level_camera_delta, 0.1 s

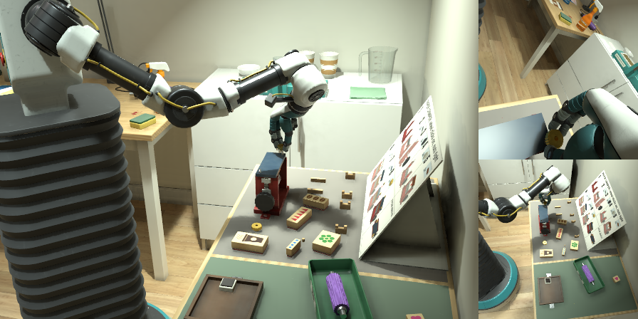R 95 581 1350, 0 100 0, -46 -1 89, 18, tips 15 30 124, 23 63 125, 6 64 125, -10 42 56, -22 41 51. Base. Camera 728, -2 42 91, 100 4 0

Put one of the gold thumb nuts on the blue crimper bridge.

R500505500500500500485t502520494i498490496m501490496r500500500l501500500 B500500500
